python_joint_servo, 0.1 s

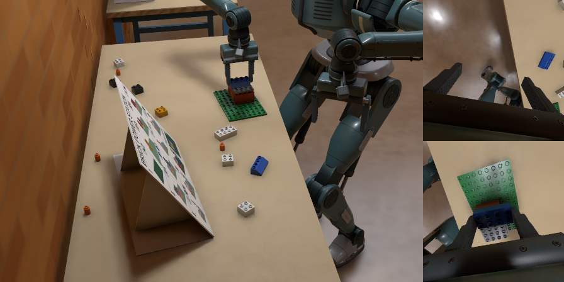R joints 93 34 -106 126 -96 77 26, 325 -93 101, 0 0 -100, 92 -39 0, 62. L joints 123 80 -119 116 -84 92 -114, 371 379 199, 0 1 -100, 51 -86 -1, 110. Torso joints 333. Base. Camera 1271 1176 977, -45 -69 -58, -82 57 -4
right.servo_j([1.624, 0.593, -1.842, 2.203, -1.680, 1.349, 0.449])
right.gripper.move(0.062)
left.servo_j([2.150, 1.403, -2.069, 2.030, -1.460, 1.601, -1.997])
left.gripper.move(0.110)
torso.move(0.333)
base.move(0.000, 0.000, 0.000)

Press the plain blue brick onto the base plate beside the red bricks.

right.servo_j([1.588, 0.496, -1.857, 2.164, -1.718, 1.331, 0.472])
right.gripper.move(0.054)
left.servo_j([2.148, 1.403, -2.071, 2.031, -1.461, 1.599, -1.997])
